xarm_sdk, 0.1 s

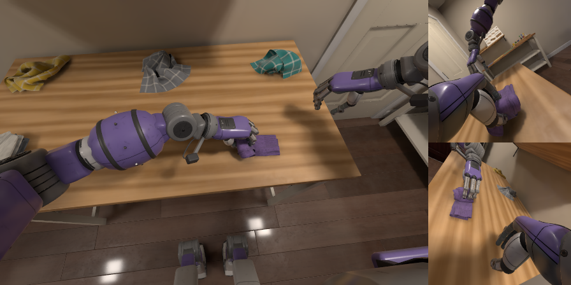R 441 -371 882, -1 0 -100, 58 82 0, 29, tips 15 25 124, 21 69 125, 4 69 125, -12 70 121. L 374 -119 827, 3 -37 -93, -8 93 -37, 19, tips 15 -29 125, 21 -64 126, 4 -63 125, -13 -63 122. Base. Head -6 63. Camera 146 -6 1301, 45 -4 -89, -10 -100 0
right.set_servo_cartesian([440.8, -371.3, 882.1, -179.9, -0.3, 144.7])
right.set_gripper_position(259)
right.move_thumb(15.4, 24.8, 124.0)
right.move_index(21.0, 69.0, 125.4)
right.move_middle(3.9, 69.1, 125.2)
right.move_ring(-12.2, 69.5, 121.2)
left.set_servo_cartesian([374.1, -118.8, 827.2, -158.2, 0.2, -175.2])
left.set_gripper_position(171)
left.move_thumb(14.7, -29.2, 124.8)
left.move_index(20.7, -63.6, 125.6)
left.move_middle(3.6, -63.4, 125.2)
left.move_ring(-12.6, -63.2, 121.6)
base.move(0.0, 0.0, 0.0)
head.move(-5.6, 63.0)

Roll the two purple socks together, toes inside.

right.set_servo_cartesian([440.8, -371.3, 882.0, -179.9, -0.3, 144.7])
right.set_gripper_position(260)
right.move_thumb(15.3, 24.6, 124.0)
right.move_middle(3.9, 69.7, 125.2)
left.set_servo_cartesian([374.0, -120.4, 826.2, -155.7, 0.3, -175.2])
left.set_gripper_position(80)
left.move_thumb(15.7, -37.6, 122.3)
left.move_index(20.6, -57.7, 124.1)
left.move_middle(3.7, -61.3, 124.2)
left.move_ring(-12.6, -57.7, 121.6)
head.move(-5.6, 62.9)
